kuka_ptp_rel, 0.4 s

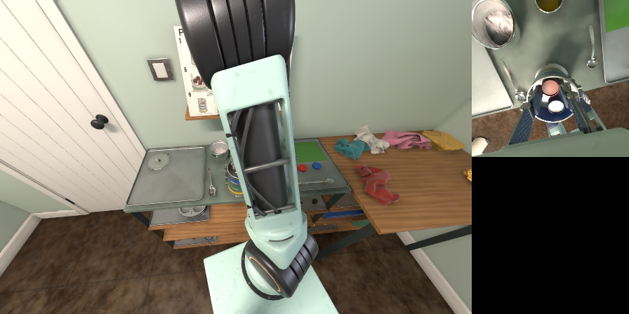R joints -24 20 -38 123 18 42 -11, 412 -63 139, -1 0 -100, -25 -97 1, 40. Torso joints 354. Base. Head -20 48. Camera -6 108 688, 63 -23 -74, -34 -94 0

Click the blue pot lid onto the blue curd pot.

PTP_REL {A1 0.02, A2 0.02, A3 -0.03, A4 -0.04, A5 0.06, A6 0.00, A7 -0.02}
GRIP(54.7)
